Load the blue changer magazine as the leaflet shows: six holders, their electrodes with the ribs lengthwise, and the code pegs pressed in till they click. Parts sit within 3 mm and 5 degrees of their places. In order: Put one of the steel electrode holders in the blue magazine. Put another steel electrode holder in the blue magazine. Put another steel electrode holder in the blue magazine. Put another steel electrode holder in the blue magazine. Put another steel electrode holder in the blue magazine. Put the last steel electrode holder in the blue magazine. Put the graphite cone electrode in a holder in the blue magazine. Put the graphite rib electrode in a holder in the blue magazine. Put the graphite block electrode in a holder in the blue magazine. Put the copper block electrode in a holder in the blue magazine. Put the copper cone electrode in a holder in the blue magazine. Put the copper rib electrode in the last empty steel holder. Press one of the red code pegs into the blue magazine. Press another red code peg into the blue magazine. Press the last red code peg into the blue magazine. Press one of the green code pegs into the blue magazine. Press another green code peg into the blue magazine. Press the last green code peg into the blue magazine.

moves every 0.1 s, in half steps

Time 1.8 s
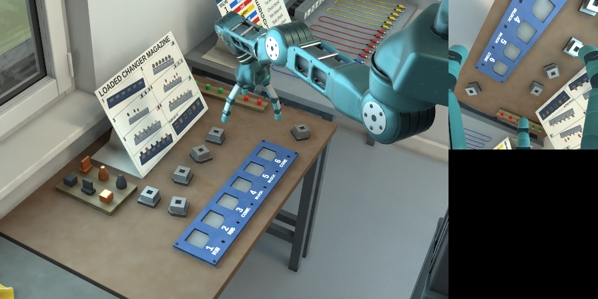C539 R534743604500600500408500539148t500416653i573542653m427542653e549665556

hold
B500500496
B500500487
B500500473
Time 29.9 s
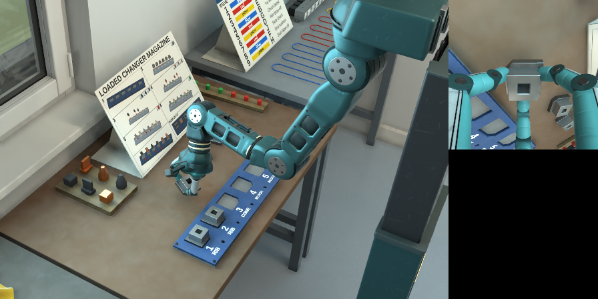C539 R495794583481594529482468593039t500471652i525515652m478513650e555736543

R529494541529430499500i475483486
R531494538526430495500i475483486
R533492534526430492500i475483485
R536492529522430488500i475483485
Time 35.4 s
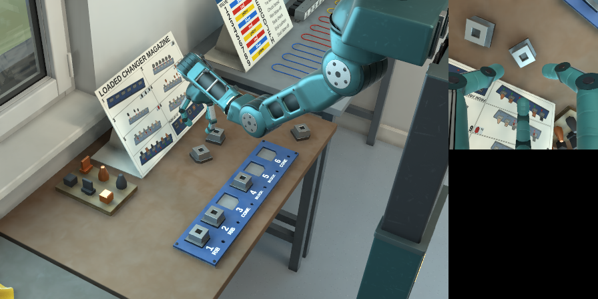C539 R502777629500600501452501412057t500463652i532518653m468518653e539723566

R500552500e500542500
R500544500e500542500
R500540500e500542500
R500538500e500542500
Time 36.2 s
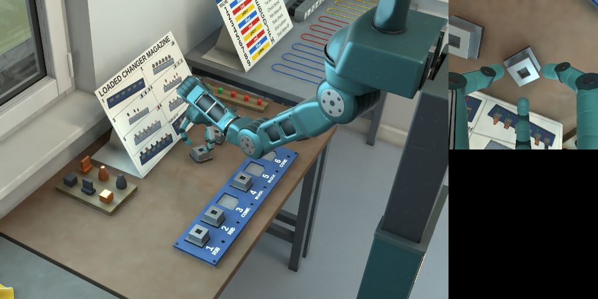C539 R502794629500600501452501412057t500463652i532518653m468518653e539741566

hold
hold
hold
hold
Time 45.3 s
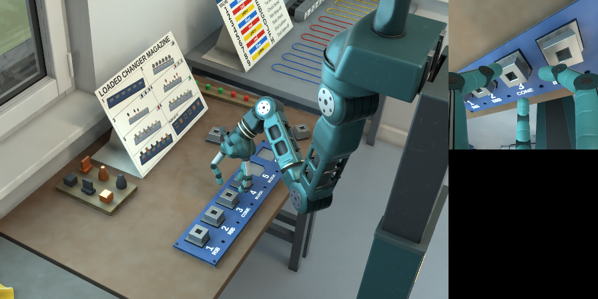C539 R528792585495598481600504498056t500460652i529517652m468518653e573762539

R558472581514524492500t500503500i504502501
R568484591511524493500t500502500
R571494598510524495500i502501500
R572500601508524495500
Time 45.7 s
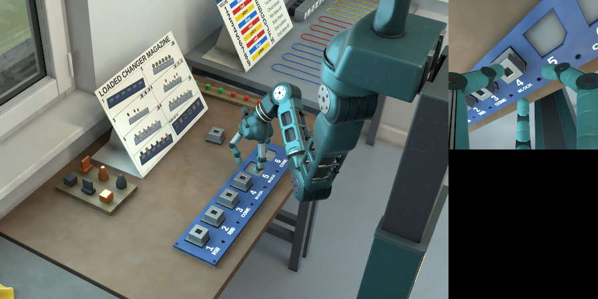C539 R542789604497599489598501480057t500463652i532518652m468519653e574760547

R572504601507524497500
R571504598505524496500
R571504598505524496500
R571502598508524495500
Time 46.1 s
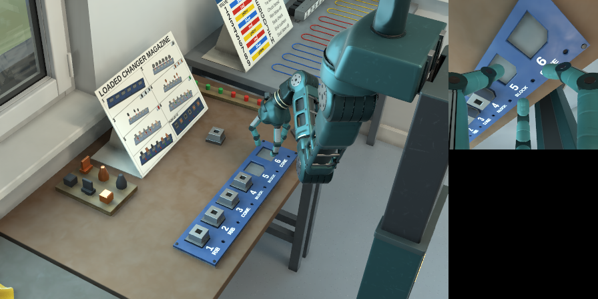C539 R556790625497600493593500464058t500463652i532519652m468519653e577756559

R574504597508524495500
R575506596505524496500
R574506597504524498500
R573502599504524498500
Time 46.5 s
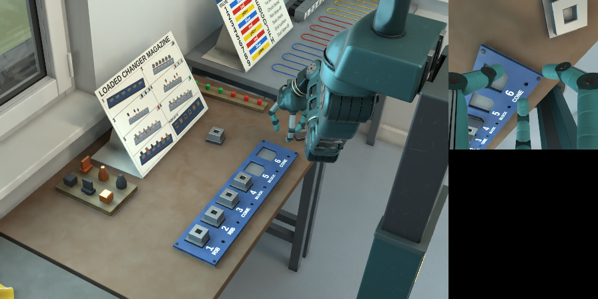C539 R572791645498600495586499448058t500463652i532519652m468519653e582749573

R570502592507526497500
R564502582507526497500
R550510564507522497500
R530520539507514497500
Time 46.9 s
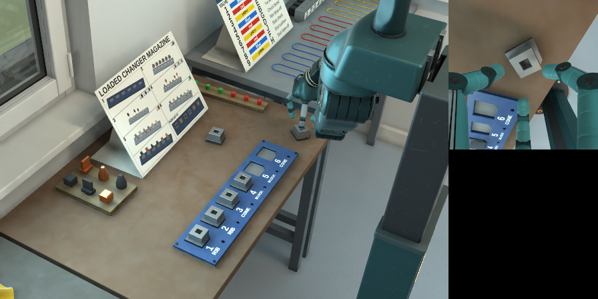C539 R584793661499600498576499435058t500463652i532519652m468519653e588739584

R513522517
R504512505
hold
R498502499
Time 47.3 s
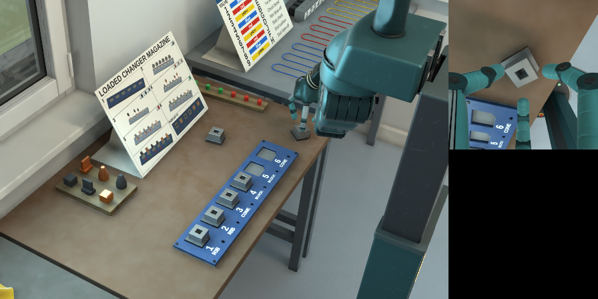C539 R585795662500600500575500434058t500463652i532519652m468519653e588738585

hold
R497510501
R496526500
R496540500
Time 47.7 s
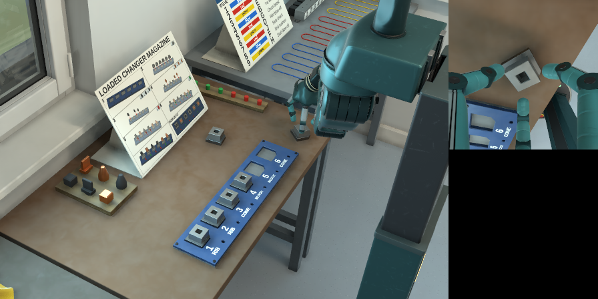C539 R585798662500600500575500434058t500463652i532519652m468519653e588738585

R496544500
R500532500
R500516500
hold
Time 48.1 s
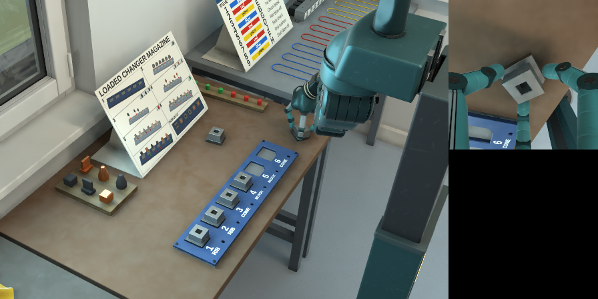C539 R584804662500600500575500434058t500463652i532519652m468519653e588737586

hold
R500498500
hold
Rt500502500i498499500m503499500
Rt500508500i493496500m507496500
Rt500511500i490494500m510494500
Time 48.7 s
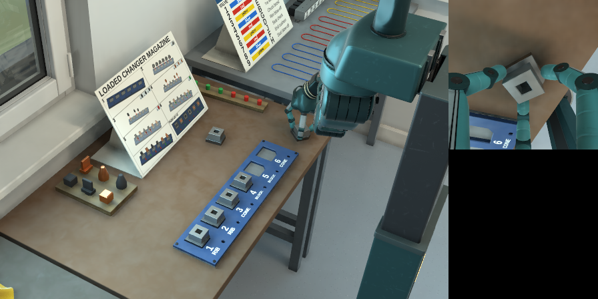C539 R584804662500600500575500434050t500468652i529516652m470517653e588737586

Rt500510500i490494500m504498500
Rt500504498i496497498m508495497
Rt500513494i487493493m519489491
Rt500521490i478487486m529483484
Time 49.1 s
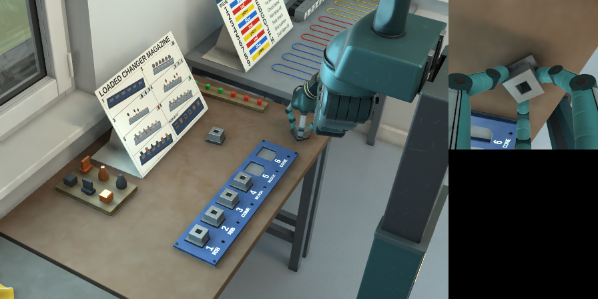C539 R584804662500600500575500434044t500470652i523513651m471517653e588737586

Ri477487487m530483484
Ri479488489
Ri480489490
hold
R500498500
R500494500
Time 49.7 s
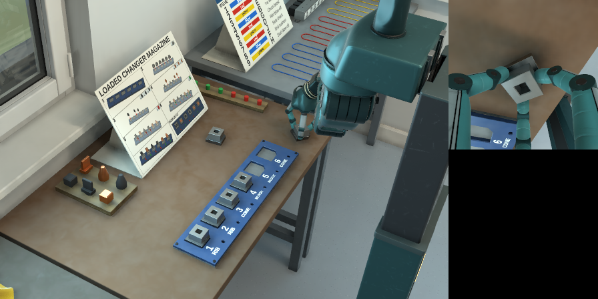C539 R585804662500600500575500434042t500470652i522512650m471517653e588737586

R498478499
R495464497500496500500t500522491i483490491m527485486
R481456486500486500500
R463458468500474500500
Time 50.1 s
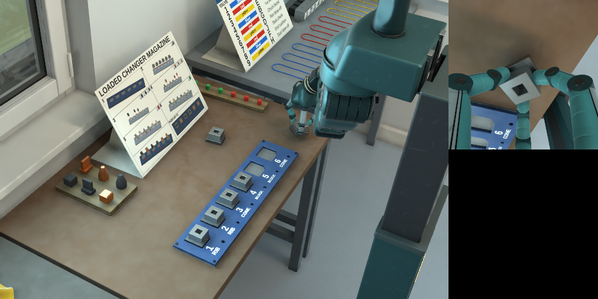C539 R583798661500600500578500437037t500471651i519511649m475515652e587739585

R439464446497460501500
R420470432496448502500
R408482417497440501500
R410490414500440500500
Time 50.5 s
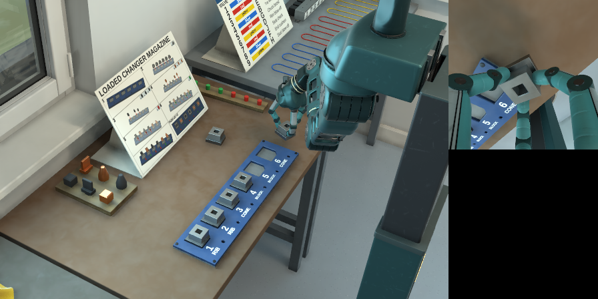C539 R568793648500600499594499467036t500471651i519511649m475515652e582745577

R418500419500446500500m526483485
R436510432502456501500i484489491m526483485
R459522456501470503500i484489491m526483485
R480530476499484502500i484489492m526483486
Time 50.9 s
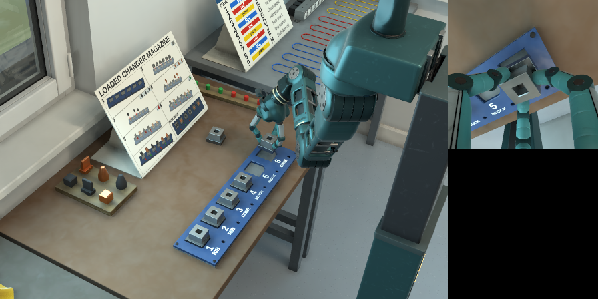C539 R555795634500600500600500498036t500471651i519511649m475515652e576751569

R494520491499492502500i484489492m526482486
R498508496t500522490i484489491m526482485
Ri484489491m526482485
Ri484489491m526482485
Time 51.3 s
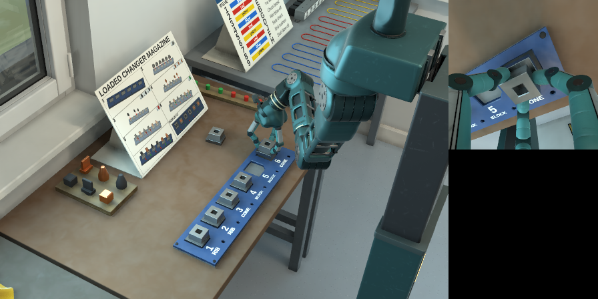C539 R554798633500600500600500501037t500471651i519511650m475515652e576752568

R502498501i484489491m526482485
R504506505494502501500i484489491m526482485
R506514509491502504500i484489491m526481485
R505520508i484489491m526481485
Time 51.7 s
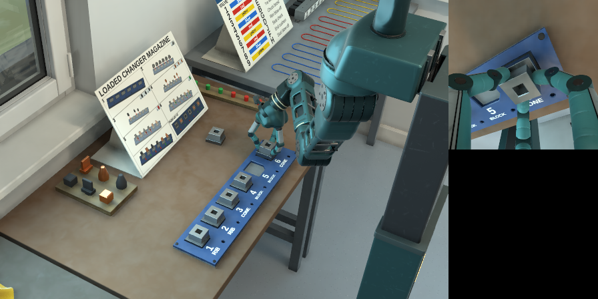C539 R555800634498600496600502500037t500471651i519511650m475515652e577750570

R502520504i484489491m525481485
R501512498i485488491m525481485
Ri485488491m525481485
Ri485488491m525481485
Ri485488491m525480485
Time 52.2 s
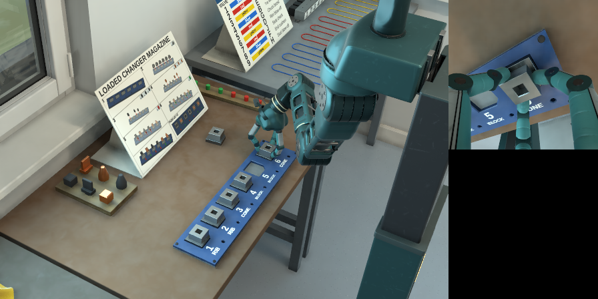C539 R555803634498600496600502500036t500471651i519511650m475515652e577750570

R500500500t500517494i488491494m520485490
R500502500t500506498i496497498m507494497
Rt500499500i501500500m499500500
Rt500499500
R500498500t500499500i501501500m499501500
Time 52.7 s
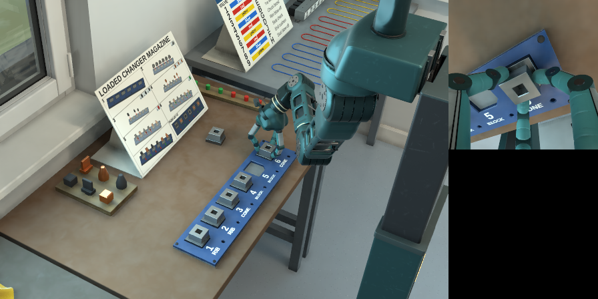C539 R555803634498600496600502500040t500469652i520512650m473516652e577750571

R500482500t500498500i502501500m499501500
R498464499t500495500i507504501m496502500
R493450503500502500500t500494500i509505501m495503500
R483450508499504497500t500496500i509505501
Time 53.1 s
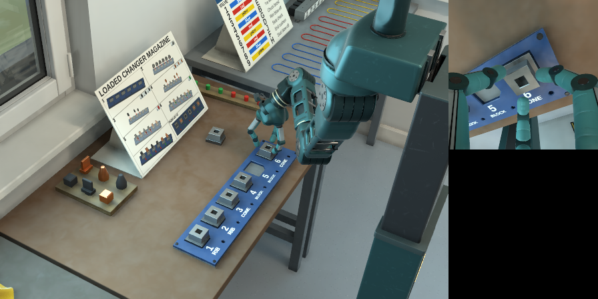C539 R554796634498600496600502500050t500464652i526515651m469518652e577750571

R459458521499510497500i506503501m498501500
R431472535499518497500
R408484547501524498500i502501501
R396494551504526498500t500500501
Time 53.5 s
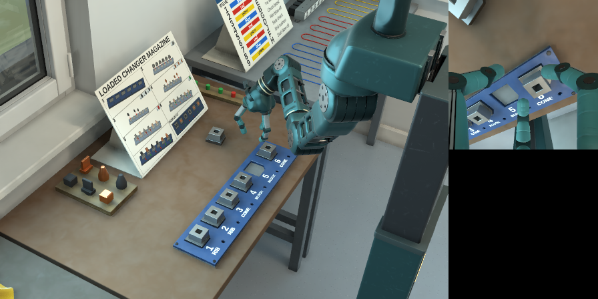C539 R544790639500600496600500491057t500463652i531518652m467519652e570745577

R390500552506526499500
R394504550504524500500
R405506543504524500500
R426510532504522500500
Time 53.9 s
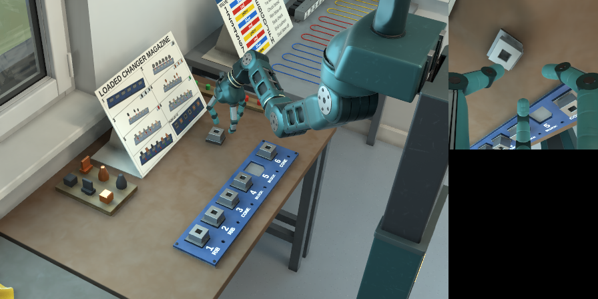C539 R520790651500600498596499471058t500463653i532518652m467519652e559736584

R454520521504514500500
R478528510504508500500
R493520503
hold
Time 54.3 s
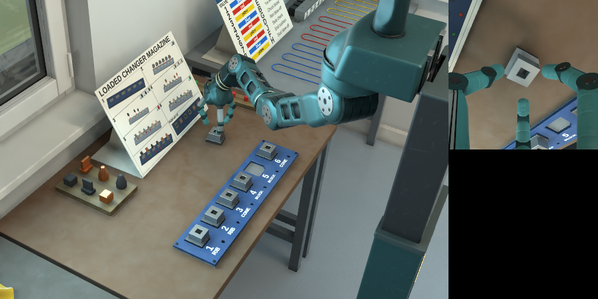C539 R514795653500600499593499464058t500463653i532518652m467519652e555733586

hold
hold
R500520500
R498536499
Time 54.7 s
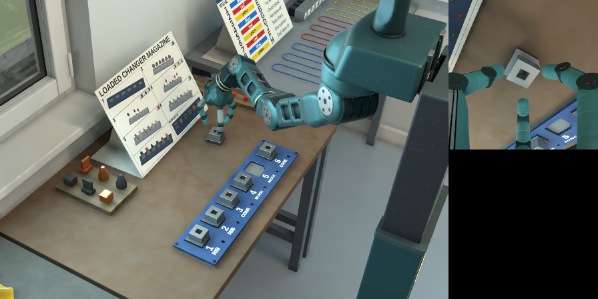C539 R514796653500600500593500464058t500463653i532518652m467519652e555733586

R498544499
R500538500502500501500
R500526500
hold
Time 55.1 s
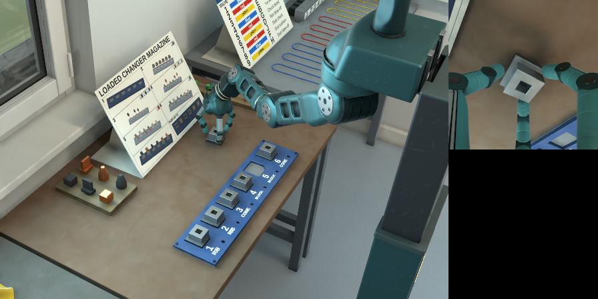C539 R514804653500600500593500464058t500463653i532518652m467519652e554731587

hold
hold
Rt500506499i496497500m504498500
Rt500512499i491495500m509495500
